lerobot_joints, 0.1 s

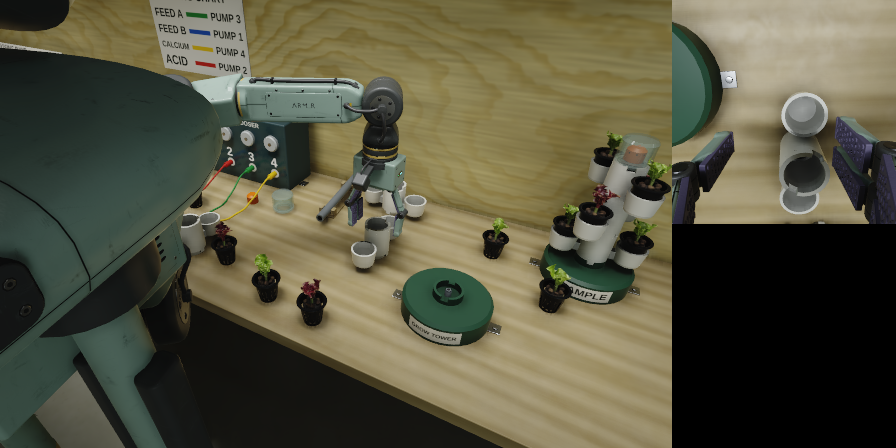R joints -31 109 83 108 -110 -91 -65, 642 -198 130, 0 0 -100, 21 98 0, 82. Torso joints 599. Base. Camera -35 -355 606, 77 28 -57, 33 -94 -1
{"j1.pos": -31.4, "j2.pos": 109.0, "j3.pos": 82.7, "j4.pos": 107.7, "j5.pos": -110.5, "j6.pos": -90.8, "j7.pos": -65.5, "grip.pos": 68, "t1.pos": 598.5, "forward.pos": 0.0, "left.pos": 0.0, "turn_left.pos": 0.0}

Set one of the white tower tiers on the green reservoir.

{"j1.pos": -30.9, "j2.pos": 108.3, "j3.pos": 84.2, "j4.pos": 102.5, "j5.pos": -109.3, "j6.pos": -91.4, "j7.pos": -59.8, "grip.pos": 68, "t1.pos": 599.6, "forward.pos": -0.1, "left.pos": -0.1, "turn_left.pos": 0.0}
